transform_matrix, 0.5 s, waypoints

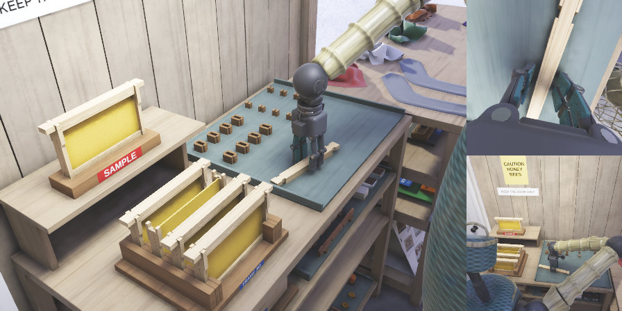R 588 -244 899, -1 -1 -100, -98 19 0, 45. Base. Camera 83 707 1614, 53 -65 -55, -80 -60 -5
matrix: -0.188 -0.982 -0.006 0.588 -0.982 0.188 -0.010 -0.244 0.011 0.004 -1.000 0.899; gripper: 0.045
base: 0.000 0.000 0.000

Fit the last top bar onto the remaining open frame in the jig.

matrix: -0.187 -0.982 -0.003 0.588 -0.982 0.187 -0.009 -0.244 0.010 0.002 -1.000 0.894; gripper: 0.005
